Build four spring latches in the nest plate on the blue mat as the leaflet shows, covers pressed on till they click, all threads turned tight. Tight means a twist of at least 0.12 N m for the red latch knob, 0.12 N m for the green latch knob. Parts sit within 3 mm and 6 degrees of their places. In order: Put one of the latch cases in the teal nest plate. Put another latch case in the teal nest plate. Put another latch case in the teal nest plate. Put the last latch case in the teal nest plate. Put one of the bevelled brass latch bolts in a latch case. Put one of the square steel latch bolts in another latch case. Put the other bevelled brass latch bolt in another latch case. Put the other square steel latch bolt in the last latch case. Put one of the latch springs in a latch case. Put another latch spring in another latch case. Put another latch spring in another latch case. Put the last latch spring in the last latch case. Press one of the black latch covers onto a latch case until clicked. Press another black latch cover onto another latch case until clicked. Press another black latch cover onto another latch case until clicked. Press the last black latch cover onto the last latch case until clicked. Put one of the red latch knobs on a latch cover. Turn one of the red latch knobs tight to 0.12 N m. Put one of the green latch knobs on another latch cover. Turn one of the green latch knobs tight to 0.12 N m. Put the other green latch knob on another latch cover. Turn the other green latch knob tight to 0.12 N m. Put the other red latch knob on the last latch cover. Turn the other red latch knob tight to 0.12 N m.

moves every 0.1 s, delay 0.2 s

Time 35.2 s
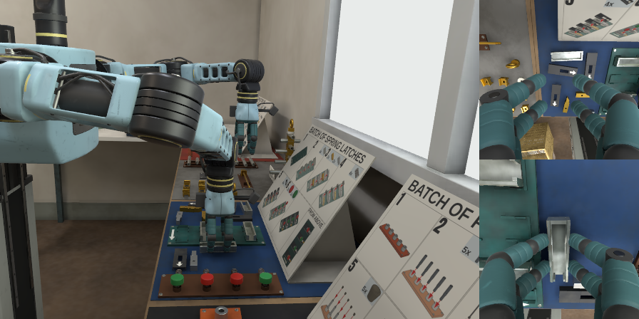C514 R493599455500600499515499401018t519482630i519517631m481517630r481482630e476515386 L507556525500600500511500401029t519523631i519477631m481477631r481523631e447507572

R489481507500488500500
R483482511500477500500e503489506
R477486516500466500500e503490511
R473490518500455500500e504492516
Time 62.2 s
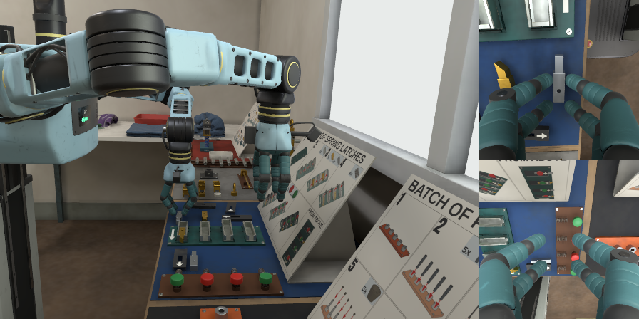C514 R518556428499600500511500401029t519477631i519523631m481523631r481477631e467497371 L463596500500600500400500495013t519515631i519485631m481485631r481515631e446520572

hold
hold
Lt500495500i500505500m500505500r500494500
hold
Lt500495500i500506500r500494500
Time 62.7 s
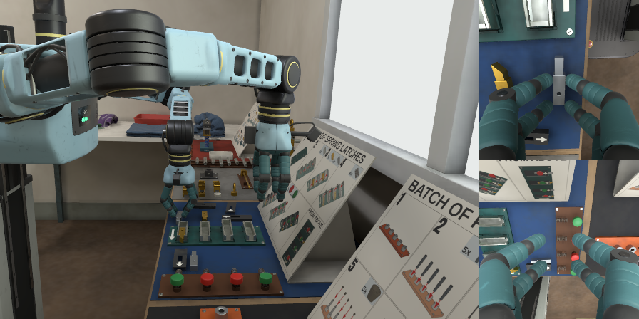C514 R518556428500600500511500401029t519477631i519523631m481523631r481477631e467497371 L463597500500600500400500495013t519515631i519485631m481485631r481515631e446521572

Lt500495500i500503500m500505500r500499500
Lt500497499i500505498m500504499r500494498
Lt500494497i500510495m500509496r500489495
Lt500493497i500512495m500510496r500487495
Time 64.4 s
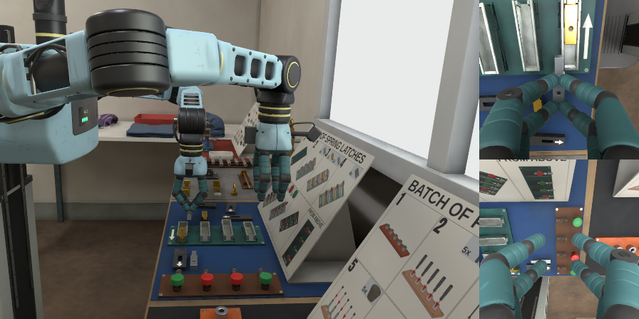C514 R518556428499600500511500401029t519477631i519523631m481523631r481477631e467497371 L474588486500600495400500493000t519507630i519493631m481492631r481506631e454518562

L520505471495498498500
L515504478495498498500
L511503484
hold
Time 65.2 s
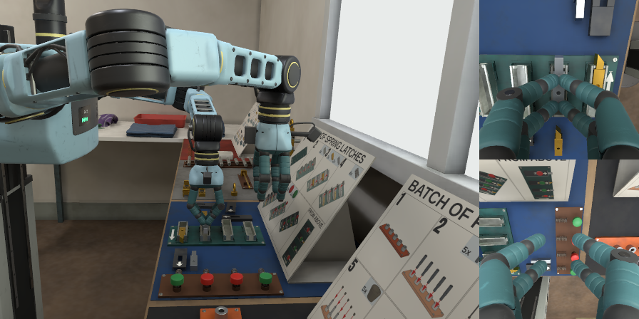C514 R518556428500600500511500401029t519477631i519523631m481523631r481477631e467497370 L484590471501599488401500490000t519507630i519492631m481492631r481506631e461521549

hold
L499502501499499500500
L498504501
L498505502
L498506501
L499505500502500500500
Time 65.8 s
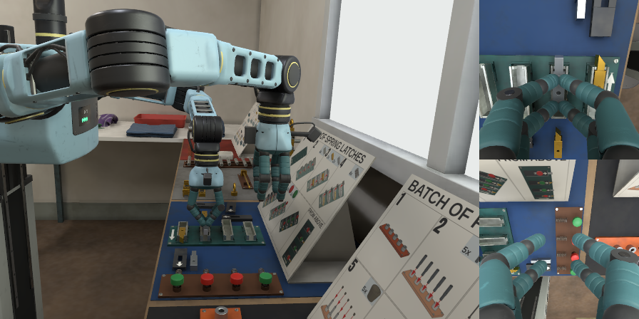C514 R518556428499600500511500401029t519477631i519523631m481523631r481477631e467497370 L484591471502599487401500489000t519507630i519492631m481492631r481506631e461521550

L499505499504500500500
L499504498506500501500
L500503497507500501500
L500503497508500501500
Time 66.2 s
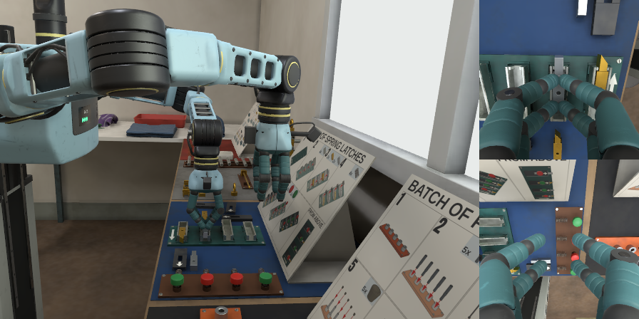C514 R518556428499600500511500401029t519477631i519523631m481523631r481477631e467497370 L484593471501599489401500489000t519507630i519492631m481492631r481506631e461522549

L499503497508500500500
L499502498506500500500
hold
hold
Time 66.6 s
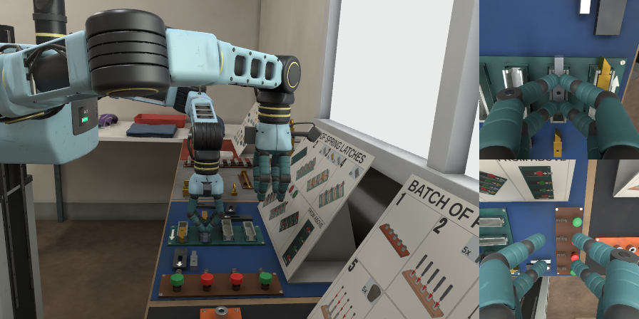C514 R518556428499600500511500401029t519477631i519523631m481523631r481477631e467497370 L484594470500600498401500489000t519507630i519492631m481492631r481506631e463522543

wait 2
Lt500488494i500520489m500520489r500480489
L499500500t500496497i500510494m500509494r500491494
Lt500505500i500497499m500498499r500504499
Lt500508501i500493501m500493501r500508501
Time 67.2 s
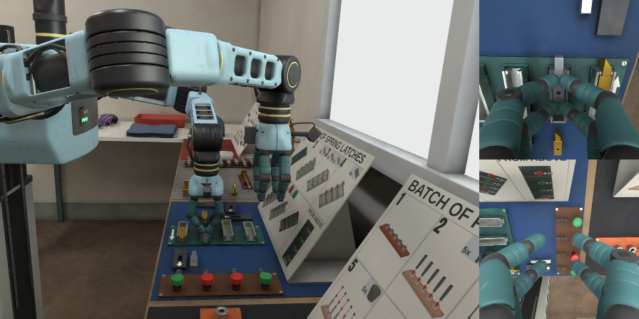C514 R518556428499600500511500401029t519477631i519523631m481523631r481477631e467497370 L484594469500600500401500489000t519507630i519492631m481492631r481506631e463522541

Lt500509501i500491501m500491501r500509501
Lt500508502m500493502
Lt500503501i500496501r500507501
Li500499500m500499500r500502500
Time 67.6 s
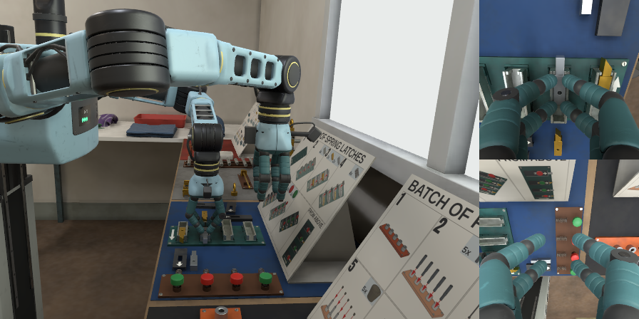C514 R518556428500600500511500401029t519477631i519523631m481523631r481477631e467497370 L484594469500600500401500489008t519513631i519488631m481488631r481510630e463522541

Lt500499500
L499499501i500501500r500499500
L498497502r500499500
L498493505
L497489512
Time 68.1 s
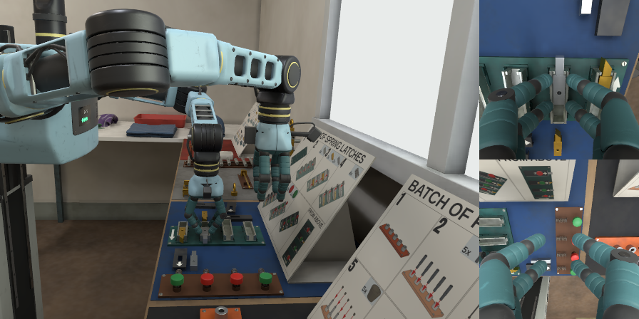C514 R518556428499600500511500401029t519477631i519523631m481523631r481477631e467497370 L484594469500600500401500489015t518516631i519485631m481485631r481516631e463522541

L497488522
L495489534t500499500
L494491545
L493494551
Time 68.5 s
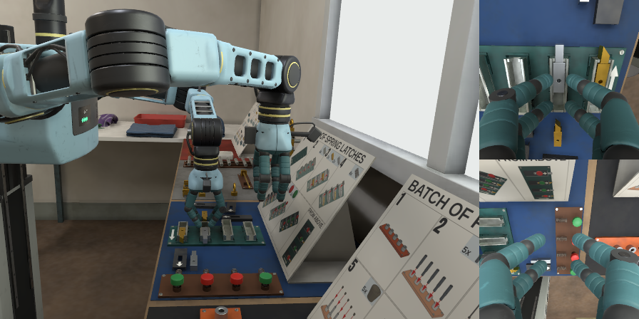C514 R518556428499600500511500401029t519477631i519523631m481523631r481477631e467497370 L484591474501600500401501489014t518515631i519485631m481485631r481515631e463520545

L492498554
L492502551
L493505546
L494505537501500501500
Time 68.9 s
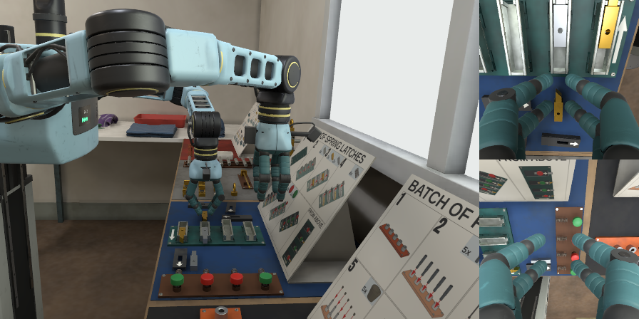C514 R518556428499600500511500401029t519477631i519523631m481523631r481477631e467497370 L482590490501600499401501489013t518514631i519485631m481485631r481515631e456518559

L495504527
L497503518
hold
hold
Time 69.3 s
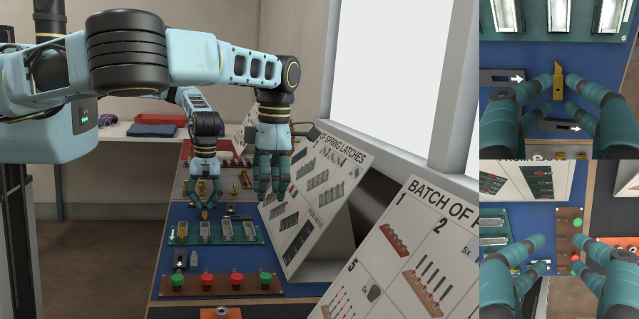C514 R518556428499600500511500401029t519477631i519523631m481523631r481477631e467497370 L480591501500600499401500489013t518514631i519485631m481485631r481515631e449517569

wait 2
L499502500
L500506500500501500500
L500511500
L500514500
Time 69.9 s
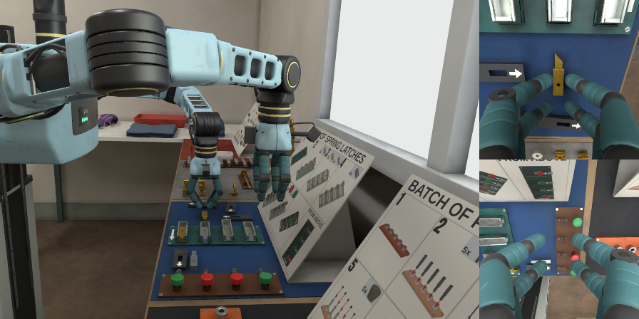C514 R518556428499600500511500401029t519477631i519523631m481523631r481477631e467497370 L480592503500600500401500489013t518514631i519485631m481485631r481515631e448518570

L500513500
L499510500
L499506500
hold
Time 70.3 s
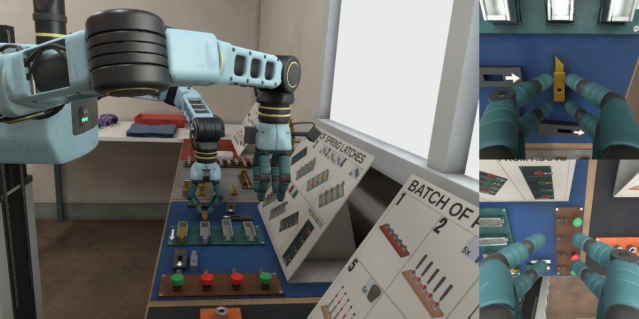C514 R518556428500600500511500401029t519477631i519523631m481523631r481477631e467497370 L481596503500600500401500490013t518514631i519485631m481485631r481515631e448519569

hold
L499500500
hold
hold
Lt500494500i500505500m500505500r500495500
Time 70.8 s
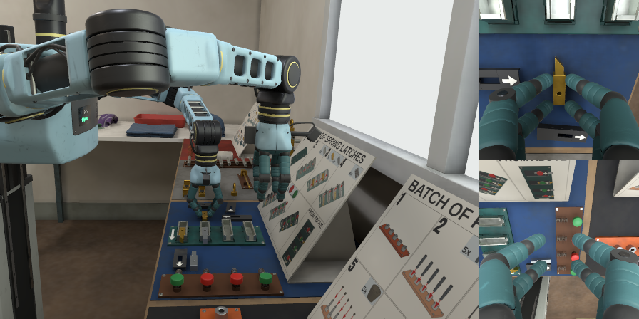C514 R518556428500600500511500401029t519477631i519523631m481523631r481477631e467497370 L481597503500600500401500490013t518514631i519485631m481485631r481515631e448520569

hold
Lt500494500i500505500
Lt500500499i500500499r500495500
Lt500495498i500506498m500505498r500496498
Lt500493497i500509496m500508497r500492497
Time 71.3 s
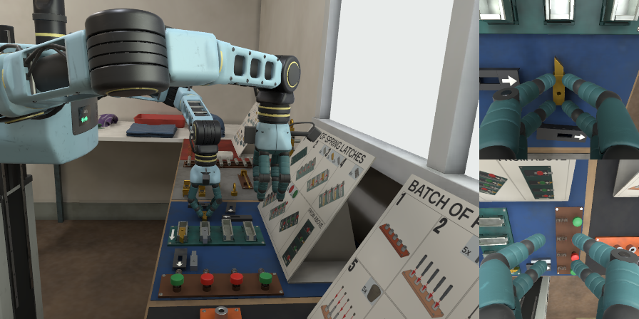C514 R518556428500600500511500401029t519477631i519523631m481523631r481477631e467497370 L480597503500600500401500490006t518510632i519488632m481489631r481511631e448520569

hold
L499500500t500494498i500508497m500507497r500493497
L499497500t500494498i500508497m500507497r500493497
L499492500t500493497i500510496m500509496r500491496
L501485498i500511495m500510495r500490495
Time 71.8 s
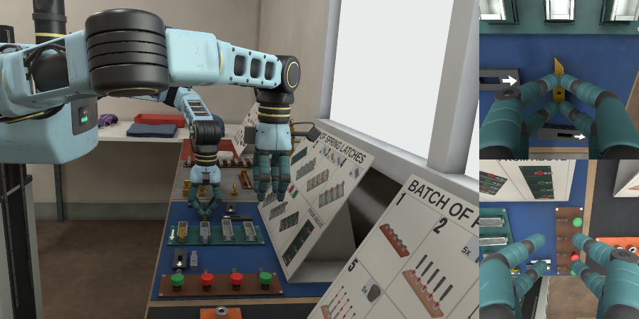C514 R518556428500600500511500401029t519477631i519523631m481523631r481477631e467497371 L481597503500600500401500490000t518507630i519492630m481492630r481507630e448520569

L503479493499500500500t500492496i500512494m500511495r500489495
L508477484498500500500t500491496i500514494m500513494r500488494e510490490
L514480473497500499500t500490495i500515492m500514493r500487493
L521485463496500499500i500516491m500515492r500485492
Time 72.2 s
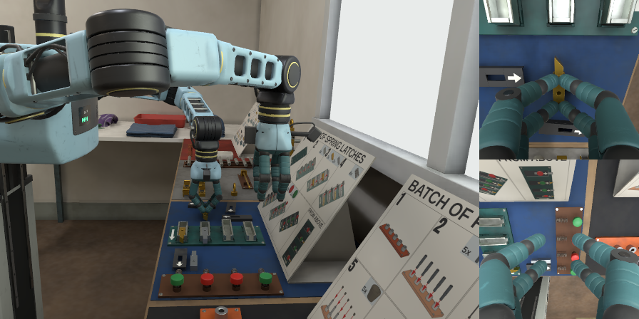C514 R518556428499600500511500401029t519477631i519523631m481523631r481477631e467497370 L481593503500600500401500490000t518507630i519492630m481492630r481507630e449519569

L525490456496500499500t500489494i500517490m500516491
L526495453495500499500t500488494i500518490m500517491r500483491
L525500454495500499500t500487493i500519489m500518490r500482490
L522503459494500499500t500486493i500520489m500520489r500481489
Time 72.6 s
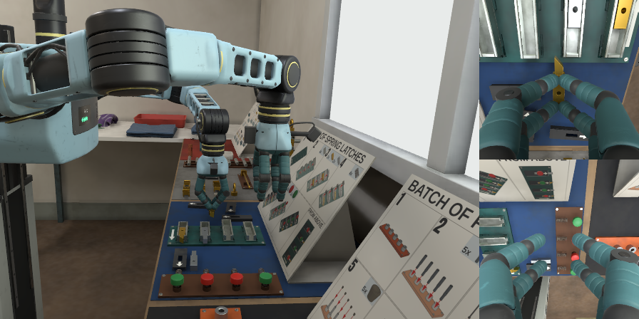C514 R518556428500600500511500401029t519477631i519523631m481523631r481477631e467497370 L487588492500600496401500490000t518507630i519492630m481492630r481507630e455517562

L519504465494500499500
L515504473
L511504480496500498500
L507503487
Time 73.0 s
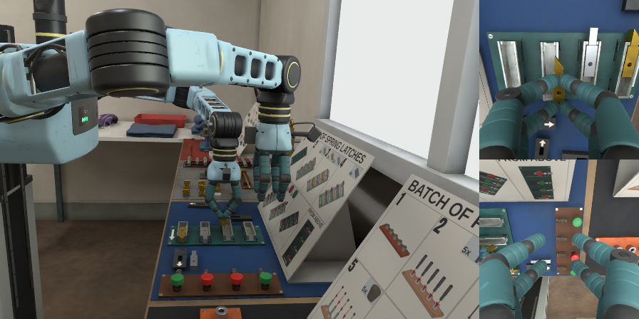C514 R518556428500600500511500401029t519477631i519523631m481523631r481477631e467497370 L495589478500600491401499490000t518507630i519492630m481492630r481507630e461519550

L503501494498500499500
hold
hold
hold
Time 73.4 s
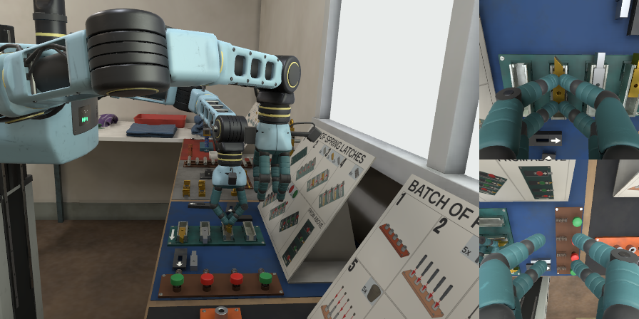C514 R518556428500600500511500401029t519477631i519523631m481523631r481477631e467497370 L498590472501599488401500490000t518507630i519492630m481492630r481507630e462521546

hold
L498502501500500499500
L498504501500500498500
L498505501
L499505500
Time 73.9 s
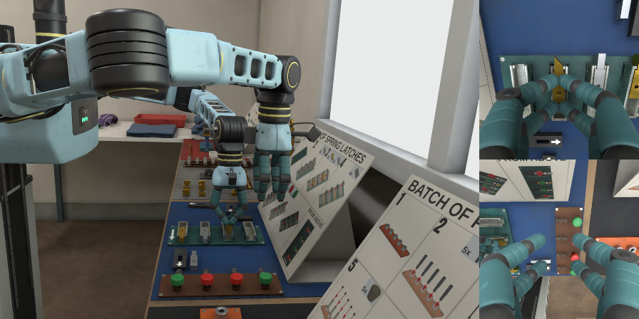C514 R518556428499600500511500401029t519477631i519523631m481523631r481477631e467497370 L498590472502599487401500490000t518507630i519492630m481492630r481507630e462521546

L499505500501500500500
L499505499503500500500
L499504498505500501500
L499504498507500501500
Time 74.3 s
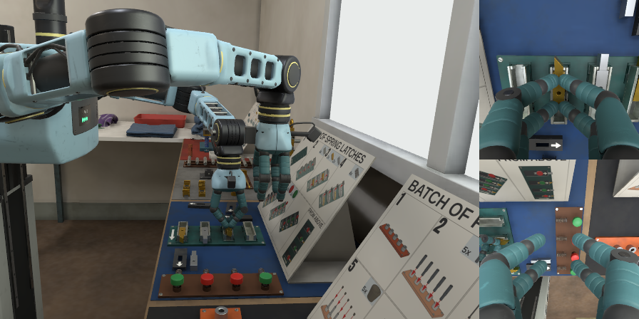C514 R518556428499600500511500401029t519477631i519523631m481523631r481477631e467497370 L498592472503599488401501490000t518507630i519492630m481492630r481507630e462522546

L499503497508500501500
L499503497508500500500
L499503498506500500500
hold
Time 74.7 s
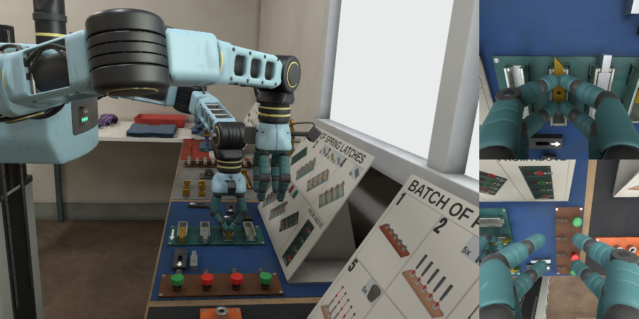C514 R518556428500600500511500401029t519477631i519523631m481523631r481477631e467497370 L498594472501600496401501490000t518507630i519492630m481492630r481507630e463522541

hold
L499499500
hold
hold
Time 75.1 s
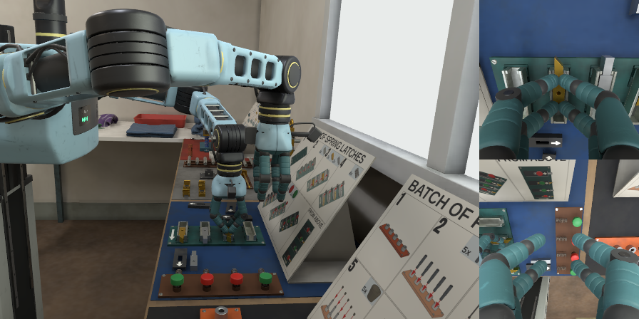C514 R518556428499600500511500401029t519477631i519523631m481523631r481477631e467497370 L498595471501600500401501490000t518507630i519492630m481492630r481507630e464521538

R495502501500494499500t500504500i500496500m500496500r500504500 Lt500489494i500518490m500517491r500484491
R491505502500488499500 Lt500500498i500505496m500505497r500496497
R485509504500479500500i500496500m500496500 Lt500512500i500490500m500490500r500511500
R480512505500472500500t500504500i500496500m500496500r500504500 L499498501t500516501i500484501m500485501r500516501
R474517506500465500500t500504500i500496500m500496500r500504500 L499494501t500516502i500483502m500483502r500517502
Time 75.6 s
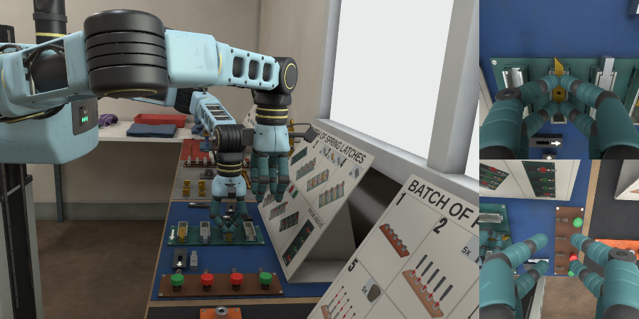C514 R517557428500600500516500401024t519480631i519520631m481520631r481479631e467497370 L498594471501600500401501490000t518507630i519493630m481492630r481507630e464521538

R469521507500461500500i500496500m500496500 L499488503500499500500t500508501i500489502m500489502r500510502
R464525508500459500500t500501500i500499500m500499500r500501500 L500481508500495500500i500496501m500495501
R460528509500458501500t500504499i500492498m500493498r500507498 L501475516500488500500
R460530510500458501500t500501499i500497499m500497499r500503499e498509495 L503470526500479501500
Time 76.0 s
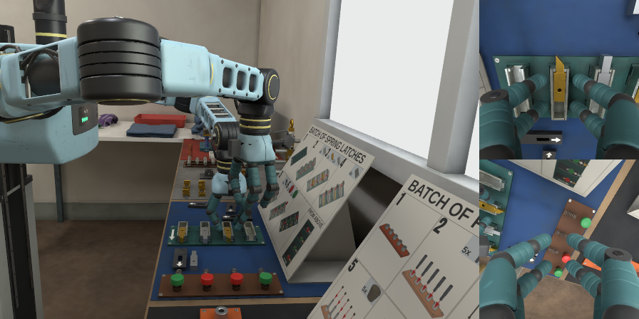C514 R509563430500600500554500416015t519484631i519516631m481516631r481483631e466499367 L498592471502600500401501489030t518523631i519477631m481477631r481523631e464521538

R461533509500458501500t500506498i500490497m500490497r500509497e499508497 L505466536500472501500
R462534509500458500500t500500501i500499500m500499500r500501500e500511498 L507463545500465501500
R463535509500458500500t500504499i500493498m500493498r500507498e502513501 L507461550500461500500
R465534508500460501500t500497502i500506502m500506502r500496502 L507460553500458501500
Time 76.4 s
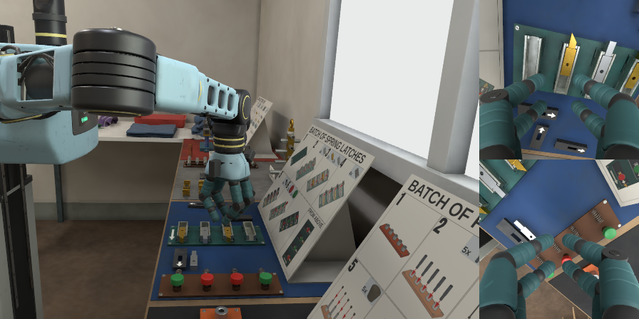C514 R496574433500600500587500451006t519488629i519510629m481510629r481489629e465503365 L500583480501600500406501466030t518523631i519477631m481477631r481523631e463516545

R469531507501463501500 L508461555500457501500
R473528506501469501500 L508464557500457501500
R479523505501476500500 L509467559501457501500
R486519503500485500500 L508471557501457501500e480486526
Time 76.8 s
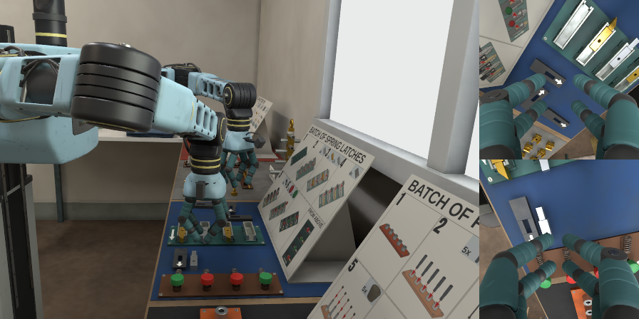C514 R486583435500600499599500489008t519487631i519511630m481511630r481489630e465507365 L502571495501600499427500432030t518523631i519477631m481477631r481523631e458511557

R492514502 L508475553500458501500e481487522
R496509500 L506479545500460500500
L505482538500463500500
L503486529501469500500
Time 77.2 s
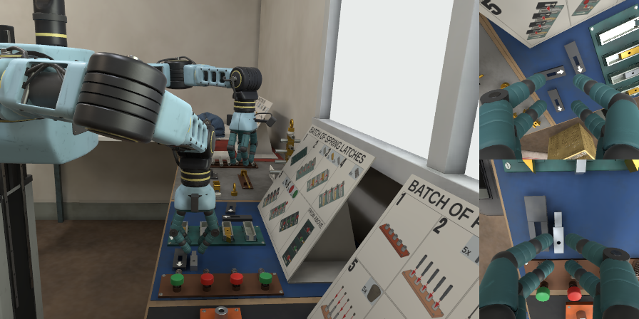C514 R481591437500600500599500510013t519485631i519514631m481515631r481486631e466510366 L506561515500600499473500404030t518523631i519477631m481477631r481523631e451506567

L502490521501476501500
L501494512500485501500
R499499500 L500497505500492500500
hold
